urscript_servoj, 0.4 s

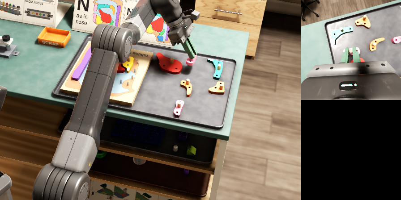R joints -19 68 27 -31 89 99, 801 81 80, 11 -51 -85, -98 -22 1, 11. Torso joints 361. Base. Camera -416 -621 1168, 59 43 -69, 60 -80 2
servoj([-0.3402, 1.1940, 0.4794, -0.5436, 1.5491, 1.7266])
rq_move(231)
set_torso([0.361])
set_base([0.000, 0.000, 0.0000])

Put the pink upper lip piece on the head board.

servoj([-0.3626, 1.0280, 0.7896, -0.5680, 1.2843, 1.5714])
rq_move(254)
set_base([0.000, 0.000, -0.0002])
